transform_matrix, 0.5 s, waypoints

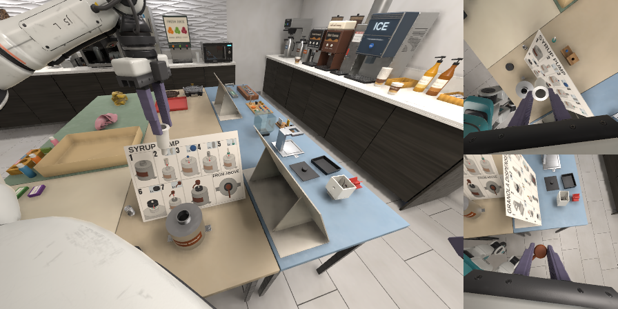R 387 -217 360, 26 15 -95, 50 -87 0, 32. L 379 403 376, -5 -1 -100, 94 33 -5, 40. Base. Head 30 40. Camera 144 42 594, 66 38 -64, 50 -87 0
right matrix: 0.827 0.500 0.257 0.387 0.477 -0.866 0.151 -0.217 0.298 -0.002 -0.955 0.360; gripper: 0.032
left matrix: -0.326 0.944 -0.047 0.379 0.945 0.326 -0.014 0.403 0.002 -0.049 -0.999 0.376; gripper: 0.040
base: 0.000 0.000 0.000
head: 0.522 0.698

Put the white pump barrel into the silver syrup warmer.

right matrix: 0.831 0.493 0.258 0.386 0.470 -0.870 0.147 -0.217 0.297 -0.001 -0.955 0.359; gripper: 0.023
left matrix: 0.357 0.912 -0.204 0.315 0.928 -0.371 -0.034 0.320 -0.107 -0.177 -0.978 0.301; gripper: 0.001
head: 0.521 0.697
